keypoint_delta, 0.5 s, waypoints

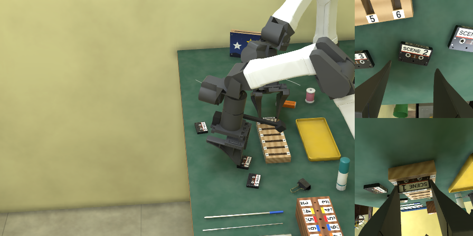R 227 1041 1444, 2 80 -61, 100 1 4, 49. L 131 1045 1277, -13 99 5, -31 0 -95, 68. Camera 1079, -3 58 81, 100 4 0

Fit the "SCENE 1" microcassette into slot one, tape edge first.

R497501498491501500514500501 L500502500501499500501499500
